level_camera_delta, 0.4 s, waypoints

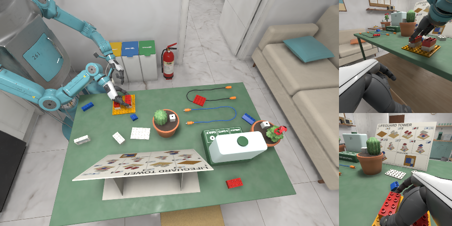R -230 709 519, 63 77 7, 14 -2 -99, 39, tips 16 9 124, 15 82 125, 6 45 63. L -346 779 722, -18 79 -59, -96 0 29, 46, tips 15 -5 124, 15 -89 125, 6 -43 74. Base. Camera 756, 1 85 52, 100 -1 0

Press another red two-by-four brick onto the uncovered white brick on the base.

R501509500500500500484t501539491i504462490m500500500 L500500500500500500499t500500500m500500499 B500500500
